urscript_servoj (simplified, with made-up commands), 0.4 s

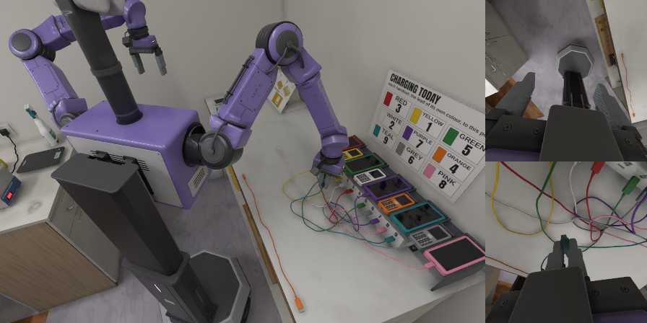R joints 146 19 -49 121 42 -32 -58, 281 -528 145, 1 0 -100, -27 -96 -1, 11. L joints 156 43 60 107 97 120 -167, 388 172 487, 0 0 -100, 0 -100 0, 94. Torso joints 834. Base. Camera -364 -493 828, 68 30 -67, 33 -94 -9
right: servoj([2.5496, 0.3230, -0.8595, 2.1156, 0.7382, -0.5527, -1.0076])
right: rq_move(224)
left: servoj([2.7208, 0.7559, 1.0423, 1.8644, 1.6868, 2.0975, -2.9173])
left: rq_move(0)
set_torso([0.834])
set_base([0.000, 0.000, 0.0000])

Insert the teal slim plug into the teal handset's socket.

right: servoj([2.4894, 0.5220, -1.0808, 1.8677, 0.8252, -0.7247, -0.8516])
right: rq_move(255)
left: servoj([2.7206, 0.7555, 1.0423, 1.8655, 1.6864, 2.0970, -2.9161])
set_base([0.000, 0.000, 0.0001])
